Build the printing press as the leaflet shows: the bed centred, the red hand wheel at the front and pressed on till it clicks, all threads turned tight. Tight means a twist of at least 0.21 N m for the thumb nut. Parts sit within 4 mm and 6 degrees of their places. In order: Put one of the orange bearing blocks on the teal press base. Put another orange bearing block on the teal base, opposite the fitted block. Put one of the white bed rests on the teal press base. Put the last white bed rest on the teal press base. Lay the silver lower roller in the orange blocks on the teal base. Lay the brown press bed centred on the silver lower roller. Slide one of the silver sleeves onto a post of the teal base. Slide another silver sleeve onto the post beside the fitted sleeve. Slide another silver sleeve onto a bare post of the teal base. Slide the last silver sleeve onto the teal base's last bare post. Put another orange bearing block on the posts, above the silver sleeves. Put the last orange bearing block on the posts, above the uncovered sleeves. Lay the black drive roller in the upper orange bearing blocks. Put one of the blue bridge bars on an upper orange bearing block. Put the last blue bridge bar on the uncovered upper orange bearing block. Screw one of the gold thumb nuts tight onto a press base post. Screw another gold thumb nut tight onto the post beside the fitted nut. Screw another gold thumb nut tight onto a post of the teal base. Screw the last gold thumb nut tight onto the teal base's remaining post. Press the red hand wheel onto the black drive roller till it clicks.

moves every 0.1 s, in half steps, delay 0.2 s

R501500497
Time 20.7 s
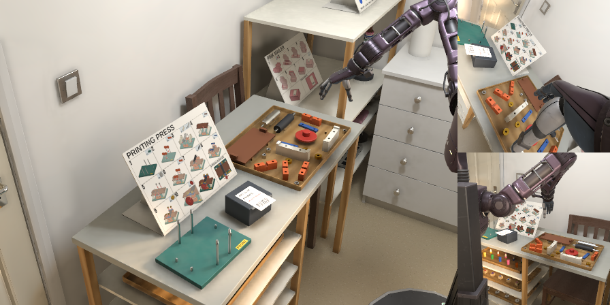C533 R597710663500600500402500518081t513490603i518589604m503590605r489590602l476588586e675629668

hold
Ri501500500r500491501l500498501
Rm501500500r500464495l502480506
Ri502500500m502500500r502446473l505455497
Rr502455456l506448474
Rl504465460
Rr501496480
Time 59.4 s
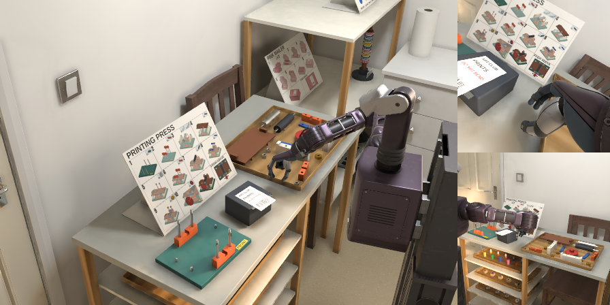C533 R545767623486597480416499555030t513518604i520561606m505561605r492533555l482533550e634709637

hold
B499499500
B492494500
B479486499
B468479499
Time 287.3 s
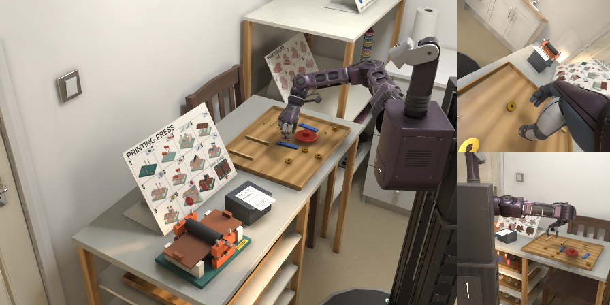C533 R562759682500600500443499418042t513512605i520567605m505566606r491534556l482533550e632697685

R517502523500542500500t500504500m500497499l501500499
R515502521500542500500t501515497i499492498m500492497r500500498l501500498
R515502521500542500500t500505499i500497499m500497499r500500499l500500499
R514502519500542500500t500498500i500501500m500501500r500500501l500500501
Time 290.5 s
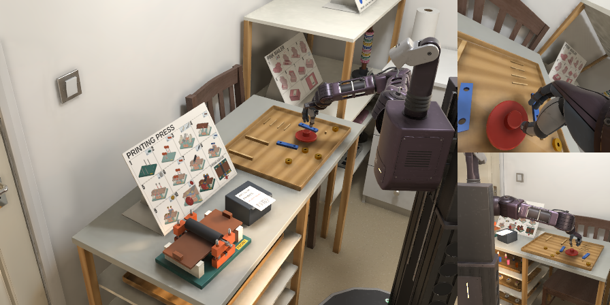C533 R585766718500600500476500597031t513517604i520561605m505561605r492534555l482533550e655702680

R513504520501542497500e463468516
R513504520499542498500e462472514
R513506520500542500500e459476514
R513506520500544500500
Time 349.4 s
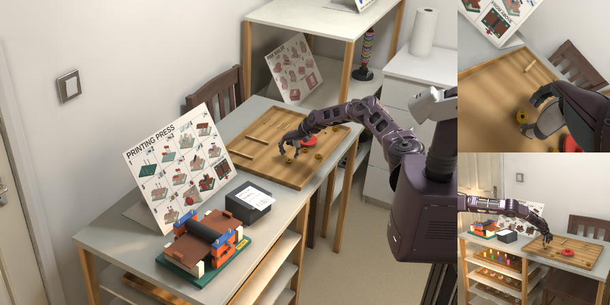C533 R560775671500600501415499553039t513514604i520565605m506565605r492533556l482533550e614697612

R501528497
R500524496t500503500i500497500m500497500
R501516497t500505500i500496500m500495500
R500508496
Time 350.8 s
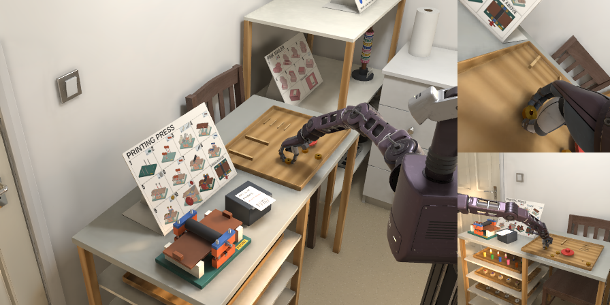C533 R560782670500600500415499553022t513522604i520557605m506557605r492533554l482533549e610703611

R500478496t501509498i500496499r500500498l500500498
R492456486500498500500m500494499r500500498l500500498
R474436466500494500500i500495499r500500498
R457428447500488500500t500510498m500494498r500500498l500501498
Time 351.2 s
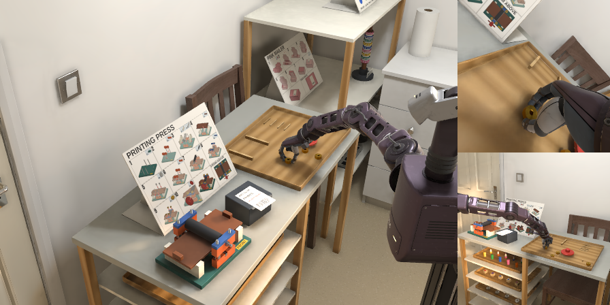C533 R560781670500600500415500553022t513522604i520557605m505556605r492533552l483533547e611702611

R440438427500484500500t500511497i499495499r500500498
R431456416500482500500t500513497i499494499m499493498r500501498
R424470408500480500500m500493497l500501499
R423478407500478500500t501514497l500501499
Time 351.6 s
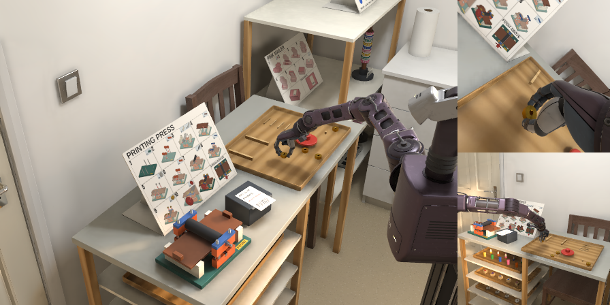C533 R553769662500600500412500548021t513522604i520556605m505556605r492533550l482533545e618694613

R423480407500478500500m500492497r500501499
R425482406500480500500
R425482406500480500500
R423482407498480501500
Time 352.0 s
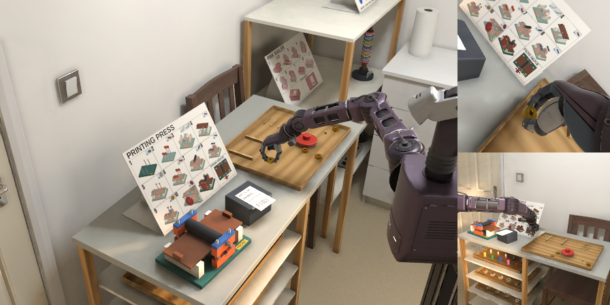C533 R539764645500600501406500535021t513523604i520556605m505556605r492534548l482535543e617694613

R422482405498478501500
R423482407500478500500t501514496r499501499
R423482407500478500500
R423480407500480500500
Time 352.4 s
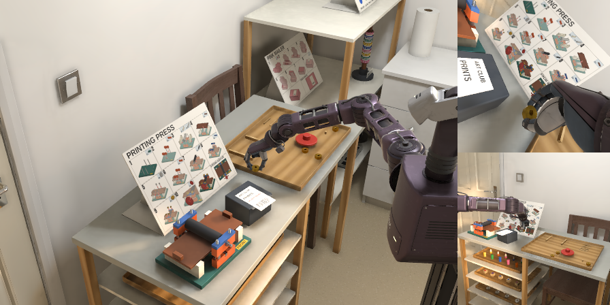C533 R524761627499600500403499523021t513523605i520556605m505556605r492535548l482535543e610695612

R424480408500480500500
R426482407500480500500
R426482407498478501500
R424482408498480501500
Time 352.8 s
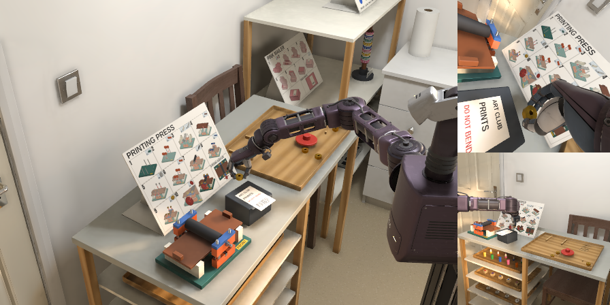C533 R510758610500600501400500509021t513523604i520556605m505556605r491535547l482535543e598697609

R424480408500480500500
R423480407501480502500
R425480406501478502500
R426480407501480502500
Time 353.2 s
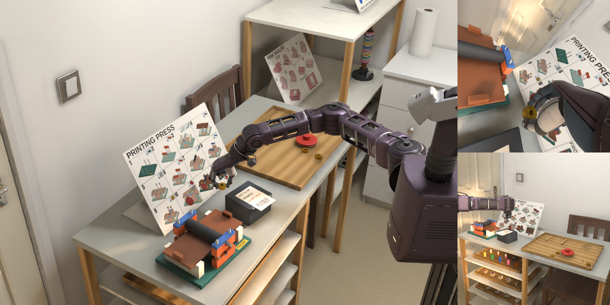C533 R495754592500600500400500495021t513523604i520556605m505556605r491535547l482535543e584698603

R426480407500480500500
R424482408500480500500
R425484410500480500500
R431490416501482502500
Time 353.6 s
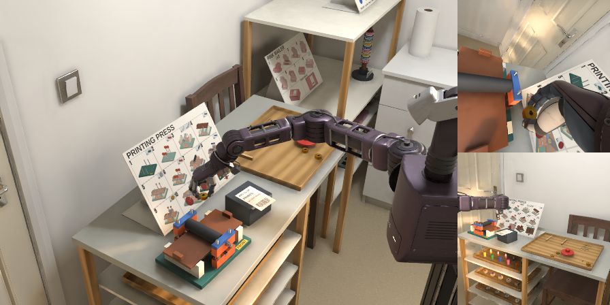C533 R481751575500600500402500482021t513523604i520556605m505556605r491535547l482535543e569699593

R443498427501484502500
R459508445501488502500
R475514468
R490516485501496502500
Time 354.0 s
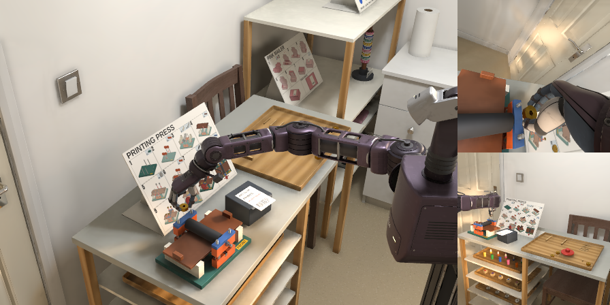C533 R467749558500600500405500469021t513523604i520556605m505556605r491535547l482535543e555700577

hold
hold
hold
R501498497
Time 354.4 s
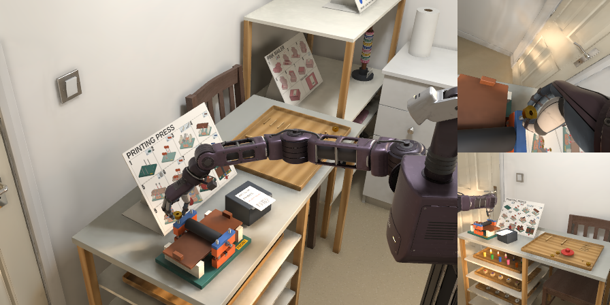C533 R464752554500600500406500466021t513523604i520556605m505556605r491535547l482535543e551702571

hold
hold
hold
hold
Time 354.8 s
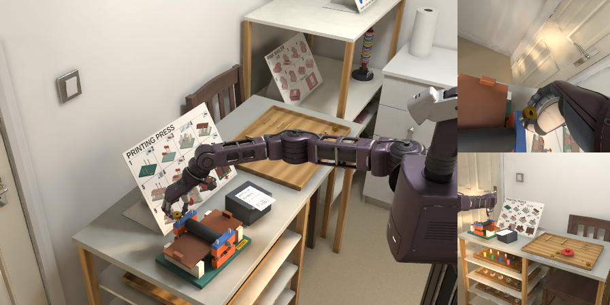C533 R464752554499600500406499466021t513523604i520556605m505556605r491535547l482535543e551702570

hold
R504498500
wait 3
R504502500499500498500
R506506499
R506508499
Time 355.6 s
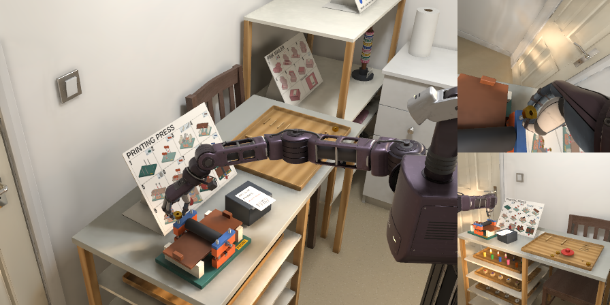C533 R464752554499600500406499466021t513523604i520556605m505556605r491535547l482535543e552702571

R503508498
R502510499
R501512497
R503512498
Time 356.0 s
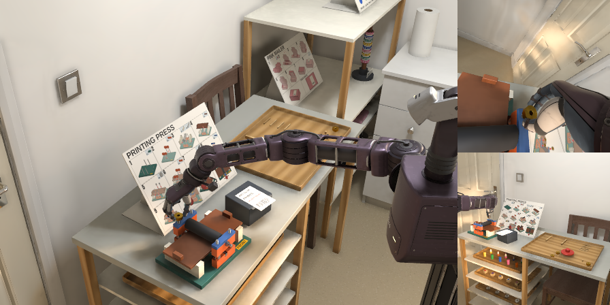C533 R465754555500600500406500466021t513523604i520556605m505556605r491535547l482535543e552703571

R503510498
hold
hold
hold
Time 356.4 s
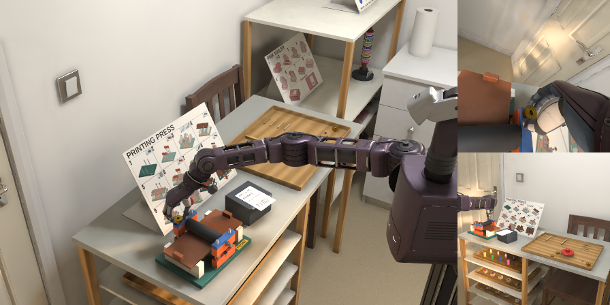C533 R464756554500600500406500466020t513523604i520556605m505556605r491535547l482535543e552704570

Rt500513496i499493498r500501500
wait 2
R502502499501534497500t501520493i498489497m500489496
R503502498501566497500t503526489i498486495m500486494
R503502498500590500500t503527489
R504502500500604500500i498486496m499484494
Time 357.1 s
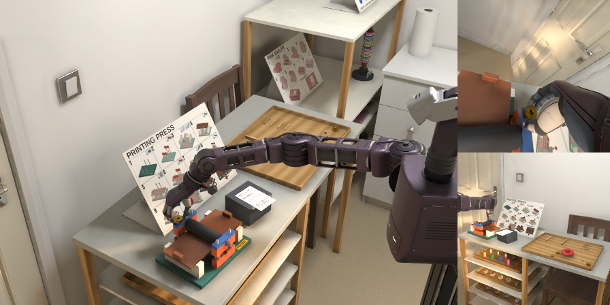C533 R464756554501600500404500471020t512523604i520556605m505556605r491536547l482535543e552704571

R503502501500606500500t502519493i499490497m499488496
R503502501501574502500t501505498i499497499m500496499
Rt500498500i500501500m500501500
Ri499502500
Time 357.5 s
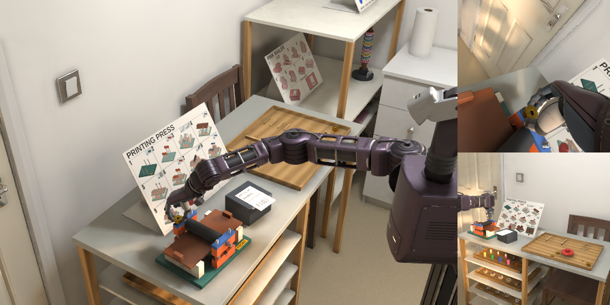C533 R464756554501600499406501533019t512524604i520555605m506557605r491536547l482535543e550701568

R503500505m500501500
R501498521
R496496524500496500500i500499500
R482498494t500502500
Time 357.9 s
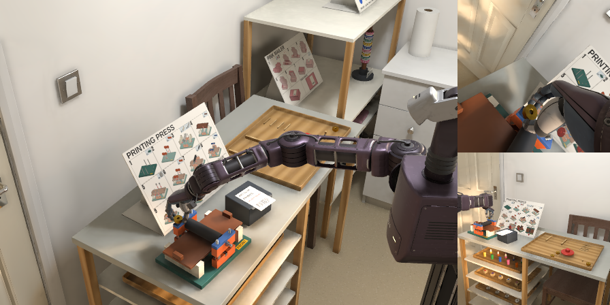C533 R464757555500600500412500547024t512521604i520558605m506558605r491536547l482535543e549701567

R477498455500494500500i500498500
R496500444500494500500t501505499
R521498461500494500500t506509499
R539500513500496500500t504505499r500499501l500500501
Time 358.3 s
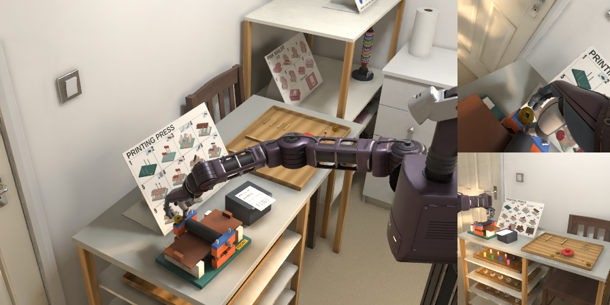C533 R462757555500600499411500545029t507516604i520557605m506558605r491536547l482535543e548702563

R538498549500496500500t501500500i500501500l500499502
R512500556500496500500t500498500m498494498r500500501
R485500533502496499500m498492498r500500501l500500501
R467498481500494500500i499493499m499498500r500500501l501500501
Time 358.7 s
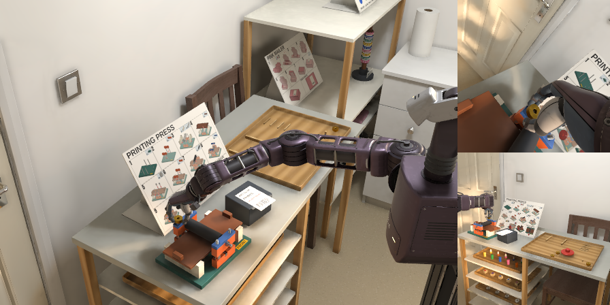C533 R466756556500600500409500541026t513523604i521563606m506561606r491535548l482534544e552702571

R468498445t500499501i500499500r500500502l501499502
R496500441500494500500e488494477
R523500465t507505500l500499502
R539500518500496500500i500501500r500500502
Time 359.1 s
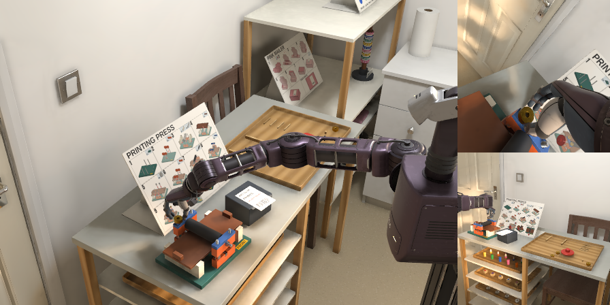C533 R462757555500600499408501539028t506517604i520556605m505558605r491535549l482534546e549702565

R536498553500496500500t501501500l500500501
R508500559500496500500l500500501
R481500531500496500500m500492498r500500501
R466498479500494500500i499494499m500498499
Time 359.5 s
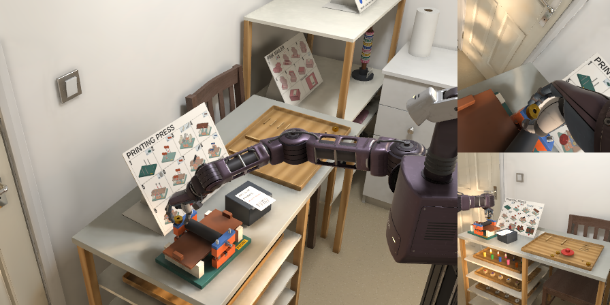C533 R466756554500600500406500535029t513521604i521562606m506564607r491535552l482533548e551701571

R473500441i500499500r500500501l501500501
R501500441500496500500t501500500m500501500r500500501
R527498467500496500500t506505499
R539498521500494500500r500500501l500500501e527490559
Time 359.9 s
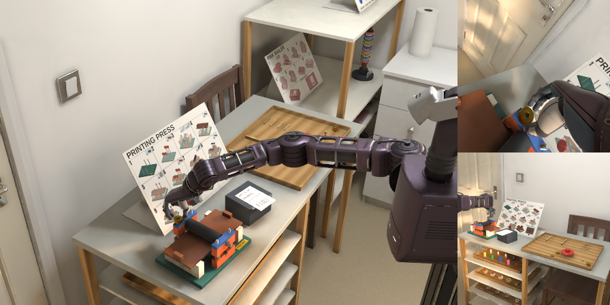C533 R462757555500600500405501532028t507516605i520557605m505557605r491535553l482533548e549702566

R531498554t501501500
R504500556500496500500r500499501
R479500530502496499500m499492498
R467498478500496500500i498494499m500498500
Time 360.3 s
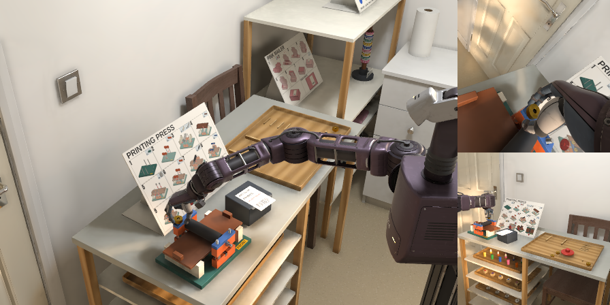C533 R466757556500600499404500528029t513521604i522564606m506561606r492535554l482533550e552701573

R475500440500496500500i499498500r500499501
R505500443500494500500i499500500
R529500470501494502500i500501500m500501500
R538498523501496502500
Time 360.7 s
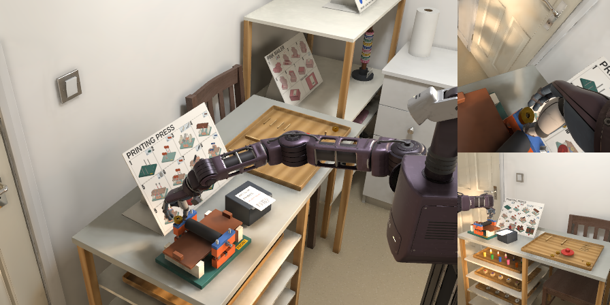C533 R462757554501600499403501526029t508516605i520557605m506558605r492534555l482533550e549702566

R528498556500496500500
R500500557502496499500m499494499
R478500528500496500500i499495500m499492498
R468498475500496500500i499494499m499497499e475498449
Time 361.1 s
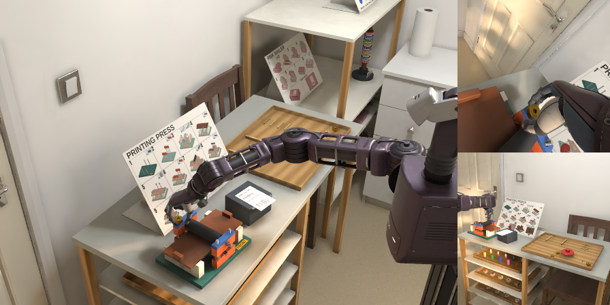C533 R466757554500600500402500522030t513520605i521563606m506564607r492534555l482533550e553702573

R479498440500496500500i500498500m499500500e476494454
R507498444500494500500
R531500471500494500500i500501500m500501500
R536500527500496500500
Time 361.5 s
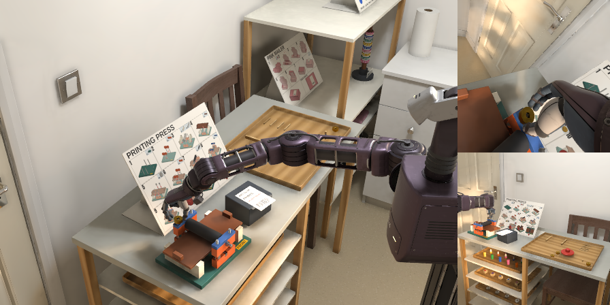C533 R462757554500600500402500520029t508516605i520557605m505557605r492534555l482533550e550702567

R523498556500496500500
R495500557500496500500m499493499
R476500534i499495500m500492499
R475498509500498500500m500498500
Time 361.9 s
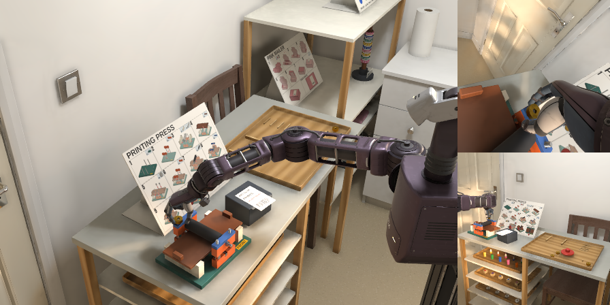C533 R466757556500600500401500515029t513520605i521564606m505561606r492534555l482533550e553701574

hold
Rm500501500
hold
Ri500501500
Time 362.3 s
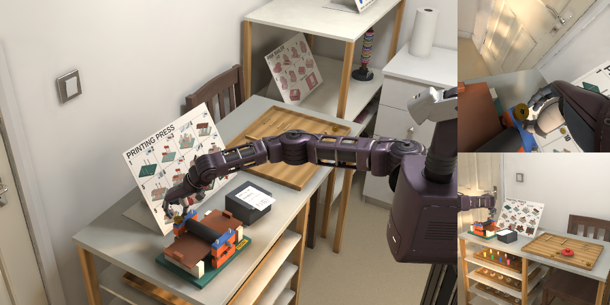C533 R462757559500600499401501514024t513521605i520558606m505557605r492534555l482533550e551702570

R500498477500498500500
R494498445500496500500
R505498436500496500500
R526498451500496500500
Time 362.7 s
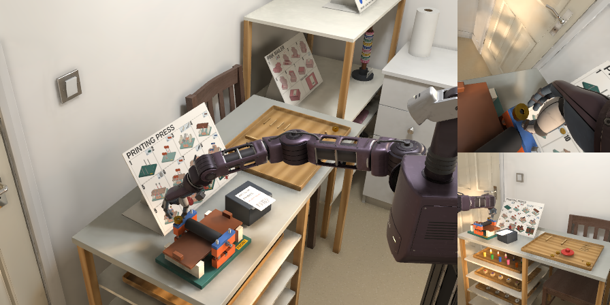C533 R462757557500600499401501513026t510520605i520558606m505558605r492534555l482533550e550702568

R535500499501496502500t505506500e525490548
R531500549500494500500t501502500
R504500563
R479500546499496498500m499492499
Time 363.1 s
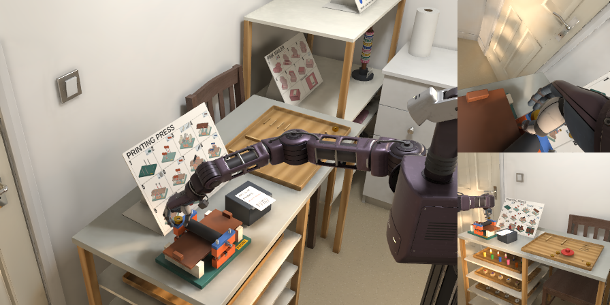C533 R465757550500600500401500511026t513520605i520558606m506560606r492534555l482533550e552702571

R470500497500496500500t500499500i499493499m499495499
R477498448501494502500i500497499m500499500
R501498438
R528498454500494500500t505504500m500501500
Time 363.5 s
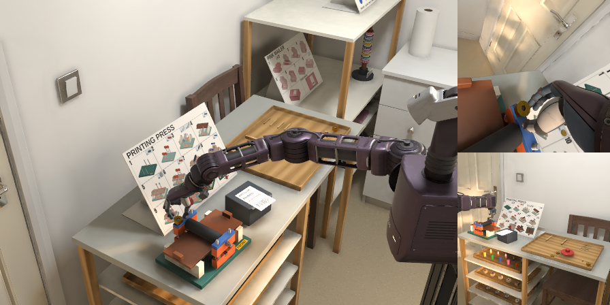C533 R463757558500600499400501507025t513521605i520559606m505558605r492534555l482533550e551702570

R535498504500496500500
R527500551500496500500
R501500563500496500500t500500499
R475500544502496499500t499500500m499492498
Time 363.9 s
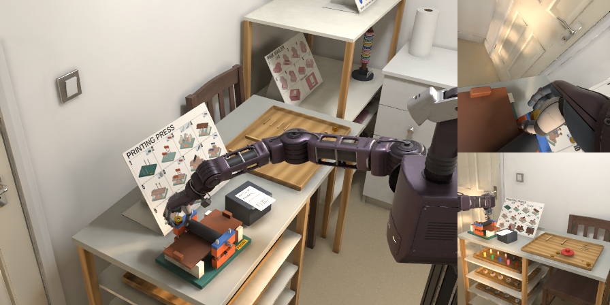C533 R466757550500600500400500503026t513520605i520558605m506561606r492534555l482533550e552702572

R471500495502496499500m500495499
R481498446500496500500i499497500m500499500e475496457
R506498437500496500500
R530498458498494501500t505503500i499500500
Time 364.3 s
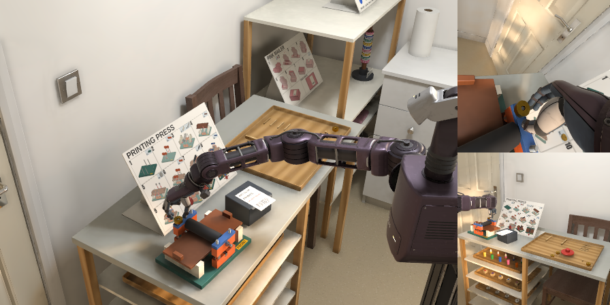C533 R463757558500600500400500501025t513521605i520558605m505558605r492534555l482533550e551703570

R534500505500494500500t505506499i500501500
R523500552t502502500
R496500561500496500500
R474500542500496500500t499499500m499492498
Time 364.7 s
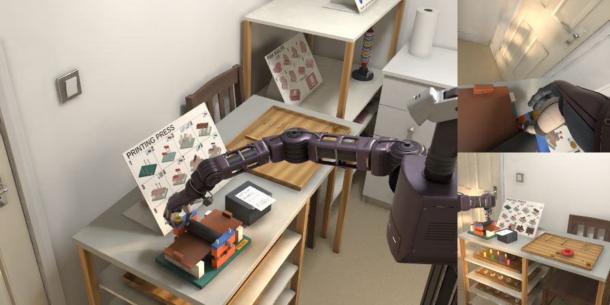C533 R466757551500600499400500497026t512520605i519558605m506561606r492534555l482533550e552701573

R472500494500496500500i499494499
R485498446501496502500m500499500
R510498437503494501500i500499500m500501500
R533498458t505503500e516488533
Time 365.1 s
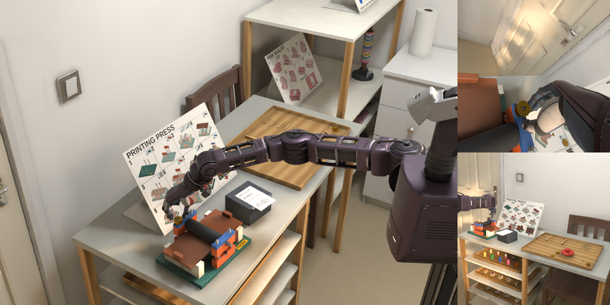C533 R463757558501600499400500494025t513521605i520559605m505557605r492534555l482533550e551703570

R533498508500496500500t505505500e526490545
R518498552498496501500t502502500e517498534
R492500559500496500500t500501500
R470500540502496499500m499492498
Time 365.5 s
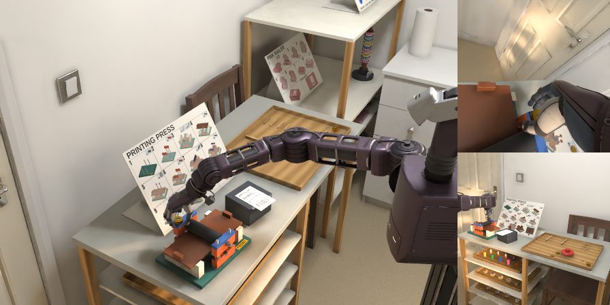C533 R466757551500600500400500491027t512520605i520558605m506561606r492534555l482533550e553701573

R474502495502496499500m499495499
R488498446500494500500m500499500
R514498439
R535498462498494501500t505503500
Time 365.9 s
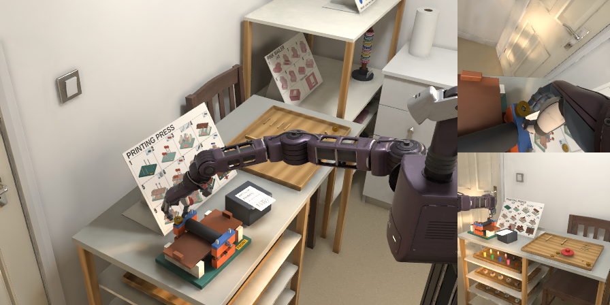C533 R462757558500600500401500487025t513521605i520558605m505558605r492534555l482533550e551703569

R534498509t506505499
R516500552500496500500t502502500
R496500550
R488502515t499499500m498492498
